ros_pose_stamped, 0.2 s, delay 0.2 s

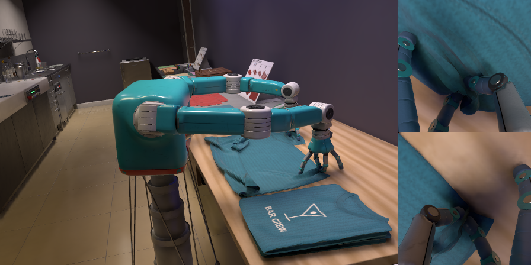R 603 -157 814, 0 0 -100, 16 -99 0, 0, tips 0 -9 121, 75 0 122, 0 4 118, -75 0 122. L 591 277 814, -1 -1 -100, -98 -22 1, 0, tips 0 8 120, 76 0 122, 0 -6 119, -83 0 119. Base. Camera 261 -1361 1357, -6 96 -29, 99 3 -11
right_pose: {position: {x: 0.6031, y: -0.1575, z: 0.8144}, orientation: {x: -0.997, y: -0.079, z: 0.001, w: 0.002}}
right_gripper: {position: 0.0000}
right_thumb: {thumb_x: 0.0000, thumb_y: -0.0091, thumb_z: 0.1208}
right_index: {index_x: 0.0752, index_y: 0.0000, index_z: 0.1216}
right_middle: {middle_x: 0.0000, middle_y: 0.0043, middle_z: 0.1182}
right_ring: {ring_x: -0.0754, ring_y: 0.0000, ring_z: 0.1216}
left_pose: {position: {x: 0.5907, y: 0.2767, z: 0.8141}, orientation: {x: 0.780, y: -0.626, z: -0.001, w: 0.005}}
left_gripper: {position: 0.0000}
left_thumb: {thumb_x: 0.0000, thumb_y: 0.0075, thumb_z: 0.1200}
left_index: {index_x: 0.0757, index_y: 0.0000, index_z: 0.1216}
left_middle: {middle_x: 0.0000, middle_y: -0.0056, middle_z: 0.1193}
left_ring: {ring_x: -0.0829, ring_y: 0.0000, ring_z: 0.1188}
base: {forward: 0.0000, left: 0.0000, turn_left: 0.000}

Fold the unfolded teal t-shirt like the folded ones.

right_pose: {position: {x: 0.6008, y: -0.1637, z: 0.8327}, orientation: {x: -0.997, y: -0.080, z: 0.000, w: 0.002}}
right_thumb: {thumb_x: 0.0000, thumb_y: 0.0131, thumb_z: 0.1037}
right_index: {index_x: 0.0749, index_y: 0.0000, index_z: 0.1218}
right_middle: {middle_x: 0.0000, middle_y: -0.0236, middle_z: 0.0922}
right_ring: {ring_x: -0.0753, ring_y: 0.0000, ring_z: 0.1216}
left_pose: {position: {x: 0.5824, y: 0.2774, z: 0.8495}, orientation: {x: 0.780, y: -0.626, z: 0.000, w: 0.005}}
left_thumb: {thumb_x: 0.0000, thumb_y: -0.0143, thumb_z: 0.1030}
left_index: {index_x: 0.0756, index_y: 0.0000, index_z: 0.1216}
left_middle: {middle_x: 0.0000, middle_y: 0.0244, middle_z: 0.0913}
left_ring: {ring_x: -0.0828, ring_y: 0.0000, ring_z: 0.1189}
base: {forward: -0.0001, left: 0.0000, turn_left: 0.000}
